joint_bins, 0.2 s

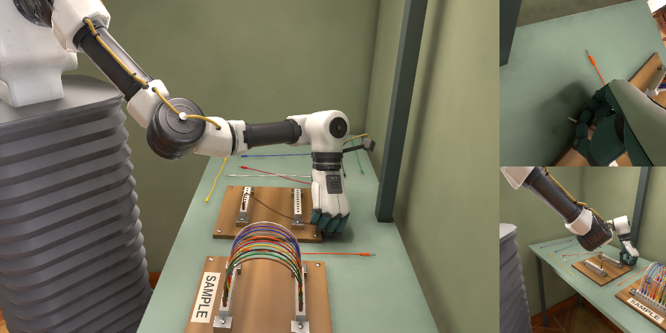R joints 13 44 67 23 -97 100, 324 -609 -10, -1 29 -96, -48 -84 -25, 0, tips 18 37 106, 19 52 108, 6 44 70, -10 41 62, -22 40 57. Torso joints 366. Base. Camera -320 -1043 513, 63 65 -44, 72 -70 -1

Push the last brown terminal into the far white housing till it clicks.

127 129 130 130 126 129 1 128 129 127 129 127 127 128 128 128 128 128 128 128 128 128 128 128 128 128
